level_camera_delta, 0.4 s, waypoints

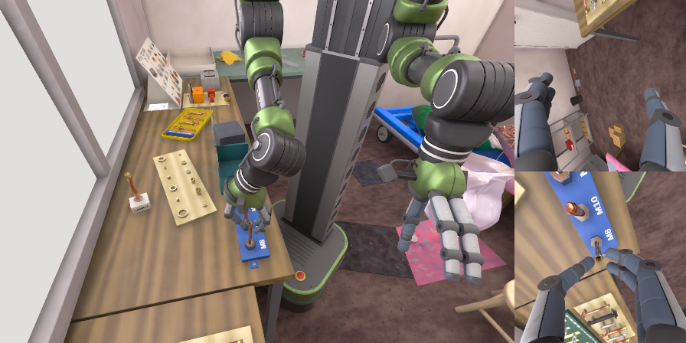R -11 481 359, 9 100 3, 99 -8 -14, 16, tips 0 -17 145, 12 16 147, -12 16 146. L 261 329 194, -13 71 -70, 13 71 69, 126, tips 0 75 145, 12 -74 147, -12 -74 147. Base. Camera 601, 1 65 76, 100 -1 0

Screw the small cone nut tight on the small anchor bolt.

R505500502499377501501t500500500i500500500m500500500 L500500500 B500500500
